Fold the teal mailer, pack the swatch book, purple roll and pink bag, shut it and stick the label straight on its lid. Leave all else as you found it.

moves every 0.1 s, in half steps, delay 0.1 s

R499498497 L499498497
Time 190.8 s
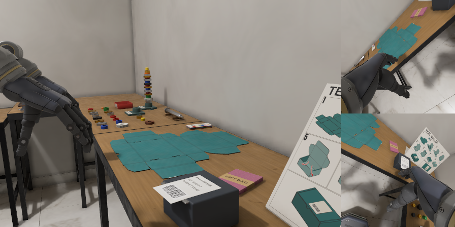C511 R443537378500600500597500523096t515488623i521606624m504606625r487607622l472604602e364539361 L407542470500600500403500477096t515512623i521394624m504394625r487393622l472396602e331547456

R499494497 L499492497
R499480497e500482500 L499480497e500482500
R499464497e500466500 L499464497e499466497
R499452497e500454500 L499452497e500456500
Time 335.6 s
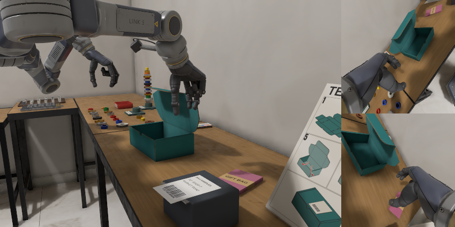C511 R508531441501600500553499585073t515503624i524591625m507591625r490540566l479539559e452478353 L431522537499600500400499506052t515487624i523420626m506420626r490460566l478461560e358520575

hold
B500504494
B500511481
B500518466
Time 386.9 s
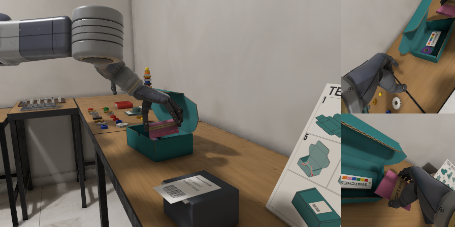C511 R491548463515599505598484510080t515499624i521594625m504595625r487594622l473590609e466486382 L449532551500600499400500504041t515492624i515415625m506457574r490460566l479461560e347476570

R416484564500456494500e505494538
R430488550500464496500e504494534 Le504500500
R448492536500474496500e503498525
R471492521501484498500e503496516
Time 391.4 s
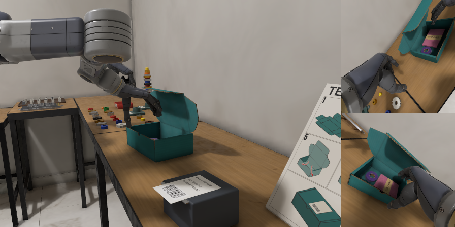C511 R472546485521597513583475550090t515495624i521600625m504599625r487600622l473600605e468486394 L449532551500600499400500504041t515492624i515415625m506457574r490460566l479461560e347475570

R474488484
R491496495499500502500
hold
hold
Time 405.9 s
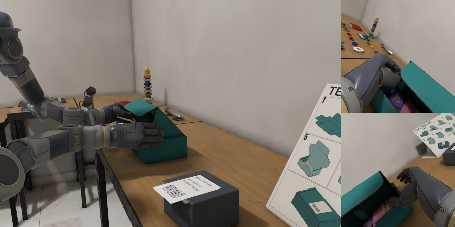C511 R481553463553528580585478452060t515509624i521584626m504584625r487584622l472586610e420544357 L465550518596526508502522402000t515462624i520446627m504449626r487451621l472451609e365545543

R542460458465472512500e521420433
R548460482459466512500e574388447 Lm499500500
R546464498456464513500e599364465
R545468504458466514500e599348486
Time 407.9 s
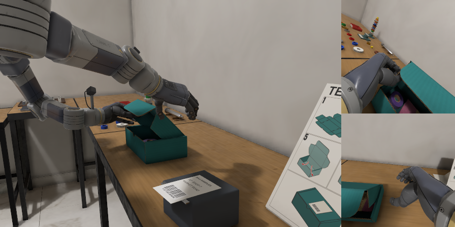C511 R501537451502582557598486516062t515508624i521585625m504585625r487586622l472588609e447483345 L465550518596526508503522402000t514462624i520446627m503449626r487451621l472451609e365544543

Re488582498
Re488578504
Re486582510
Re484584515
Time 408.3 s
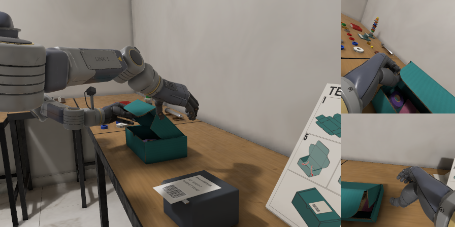C511 R501537451502582557598486516062t515508624i521585625m504585625r487586622l472588609e444500344 L465550518596527508503522402000t515462624i520446627m503449626r487451621l472451609e365545543

Re483582521
Re483578528
R492494514490494503500e509536531
R485486533478486507500
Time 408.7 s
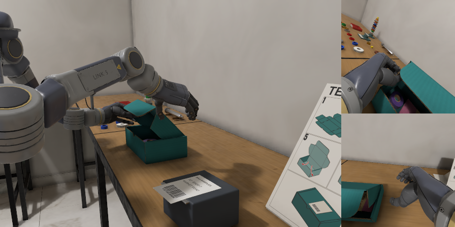C511 R501537451501582557598487517062t515508624i521585625m504585625r487586622l472588609e440518348 L465550518596527508503522402000t515462624i520446627m503449626r487451621l472451609e365545543

R479480550468476511500
R475476561460470515500
R471474566458468516500
R470472568458468514500
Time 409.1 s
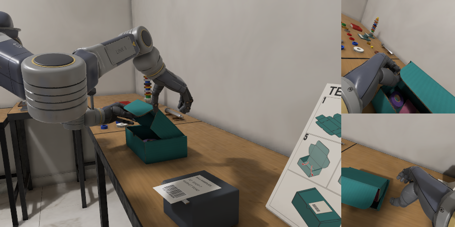C511 R496533461485593532593503536062t515508624i521585625m504585625r487586622l472588609e454506359 L465550518596527508503522402000t515462624i520446627m503449626r487451621l472451609e365545543

R470472568458468514500e558418612
R468474567458468516500e545424624
R468486567465472512500e528448618
R471506570476480508500e515476602
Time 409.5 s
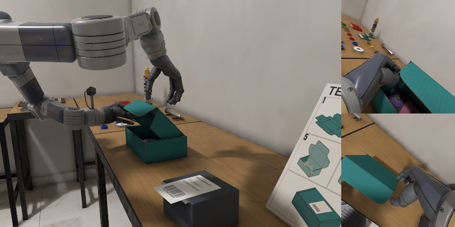C511 R488528475470595496580527553062t515508624i521585625m504585625r487586622l472588609e466489383 L465550518596527508503522402000t515462624i520446627m503449626r487451621l472451609e365545543

R478520562486490503500e507496582
R483526549e501506554
R491518531
R496508511
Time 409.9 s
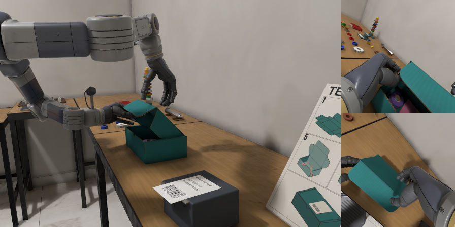C511 R484532487468594485576534556062t515508624i521585625m504585625r487586622l472588609e468486401 L465550518596527508502521402000t515462624i520446626m503449626r487451621l472451609e365545543

hold
hold
R498502499
R494512498
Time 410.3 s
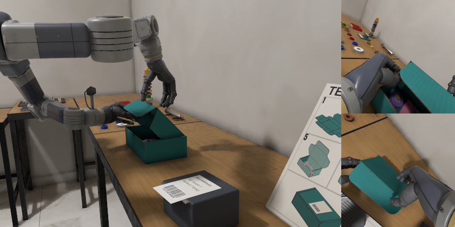C511 R484533487469594486576534556062t515508624i521585625m504585625r487586622l472588609e468486402 L465550518596527508503522402000t515462624i520446627m503449626r487451621l472451609e365545543

R491524496500502500500 Lm501499500
R491526496501502498500
R493522497502502494500
R495520496504502491500 Lt497490497m500504498
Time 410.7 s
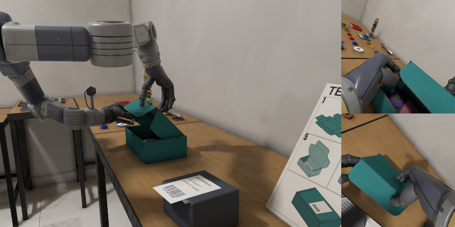C511 R482537487470594487577533555062t515508624i521585625m504585625r487586622l472588609e468489401 L465550518596527508503522402000t515462624i520446627m504448626r487451621l472451609e365545543

R494518498506500489500
hold
R498504499t500501501
hold
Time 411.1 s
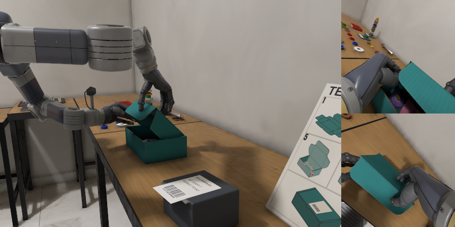C511 R482540487475596490579527556063t515507624i521585625m504585625r487586622l472588609e468491399 L465550518596527508503522402000t514463625i520446626m504450625r487451621l472451609e365545543

Rt501502501
Lt498489496m500501499
Rt501503500
Rt500503500i500498500m500499500r500494500l500494500 Lt498491497i501510497m500501500
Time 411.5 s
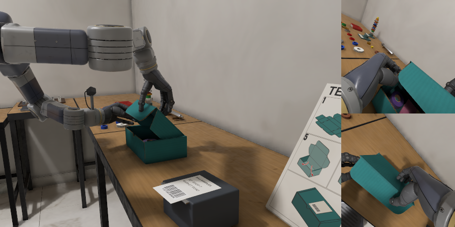C511 R482540487475596489579527556063t515507625i521585625m504585625r487586622l472588609e468491399 L465550518596527508503522402000t514463625i520446626m504450625r487451621l472451609e365545543

Rt500506500i500496500m500498500 Lt499497499i500503499m500501500
Lt500501500i499499500m500499500r500499500l500499500
Rt500507500i500496500m500498500r500497500l500498500 Lt499502500i499498500m500498500r500497500l500498500
Rt500505500i500497500m500498500l500498500 Lt499503500i499496500m500496500r500496500l500496500
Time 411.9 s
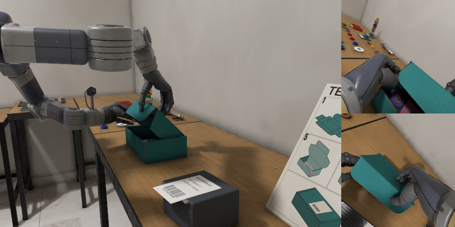C511 R482540487475596489579527556060t515508625i521584625m504584625r487580622l472582609e468491399 L465550519596527509503522402001t515464625i520447626m504450625r487451621l472451609e365545543

Rt501503500i500498500 Lt499504500i499493501m500495500r500495500l499495500
Rt501502500i500499500 Lt500511499i500484499m500486500r500490500l500485501
Rt500501500 Lt500511500i501479498r500485501l499484501
Rt500501500m501500500 Lt501507500i502491497m500488501
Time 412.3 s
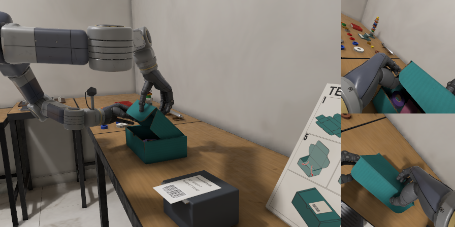C511 R482540487475596490579527556059t515508625i521583626m504583625r487579622l472581609e468491399 L465551519596528508502522402019t514472624i519438627m504439625r487441621l472439609e365545543

Ri501500500 Li502496499r500491501l501492500
Rt500500499 Lr500496500
Lt500499500m500499500
Ri499500500 Lt500499500
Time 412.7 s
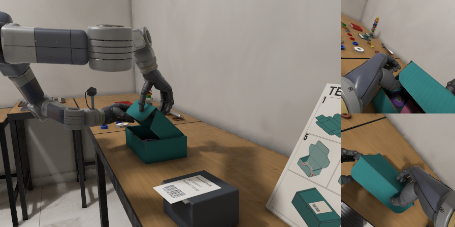C511 R482540487475596490579527556061t515507624i522583626m504583625r487579622l472581609e468491399 L465551519596528509502522402032t515477625i521430625m504430626r487430622l472429610e365545543

Rm499500500
Rt500501501
hold
hold
Rt500501500
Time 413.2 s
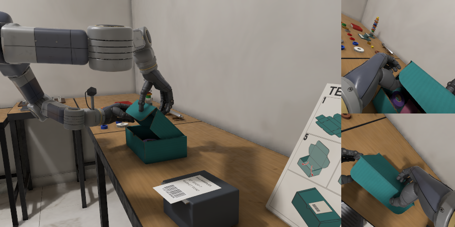C511 R482540487475596490579527556062t515507625i520584625m504583625r487579622l472581609e468491399 L465551519596528509502522402031t515476625i521430625m504430625r487430622l473428610e365545543

Le481516482
Le463530462
Le458534454
Le461530451
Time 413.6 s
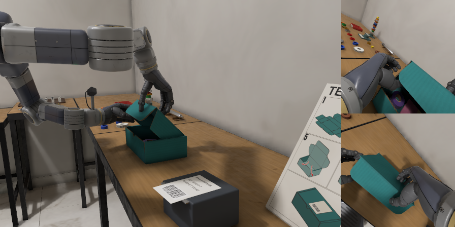C511 R482540487475596489579527556062t515507624i520584625m503583625r487579622l472581609e468491399 L465551519596528509503521402031t515476625i521430625m504430625r487430622l473428610e361548539

Le463528450
Le468524449
L498500499e470522450
Le474518451
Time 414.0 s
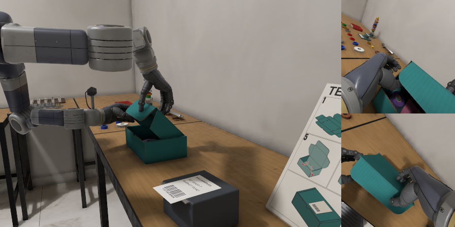C511 R482540487475596489579527556062t515507624i520584625m503583625r487579622l472581609e468491399 L465551519596528509503522402031t515476625i521430625m504430625r487430622l473428610e353554528

Le477514453
Lt500501500m500499500l500499500e482512457
L483502494t500507500i500493501m500493500r500493500l500493500
L458506486
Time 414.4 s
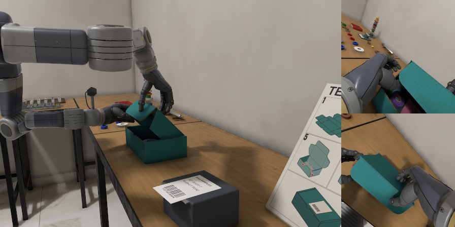C511 R482540487475596489579527556062t515507624i520584625m503583625r487579622l472581609e468491399 L465551519596528509502522402031t515476625i521430625m504430626r487430622l473428610e348557518

L440508488i500495500
L431506495
L429492518e479450584
Ri501500500 L432474549503502503500e475424606
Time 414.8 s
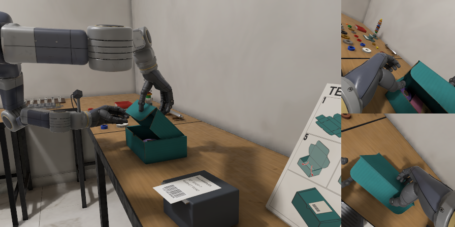C511 R482540487475596489579527556062t515507624i520584625m503583625r487579622l472581609e468491399 L452552517596528508502522402044t515483625i521423625m504423626r487423622l472421610e344552530

R494504498502500494500 L452464559510512514500e467408605
R489510496505500487500 L477462549516526530500e464402589
R486514492506500483500e499502480 L496466533522532538500e466410568
R486516492506500483500 L502468522524534539500e478406558
